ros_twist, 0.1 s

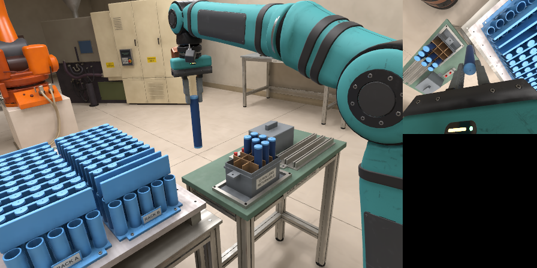R 595 -337 323, 1 1 -100, 74 67 1, 26. Camera 211 358 536, 43 -82 -38, -90 -44 -8

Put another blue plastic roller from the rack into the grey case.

twist: {linear: {x: -0.160, y: -0.153, z: -0.070}, angular: {x: 0.00, y: -0.01, z: -0.43}}
gripper: {position: 0.000}
